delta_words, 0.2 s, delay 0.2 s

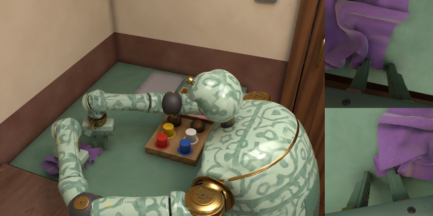R -261 942 1031, -4 100 -2, -100 -4 0, 30. L -328 942 883, -2 100 1, 92 3 -39, 30. Base. Camera 955, -2 59 80, 100 3 0

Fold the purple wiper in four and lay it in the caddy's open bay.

R left 1 down 6 tipaway 0 L left 1 down 4 tipaway 0 open 1 B500500500
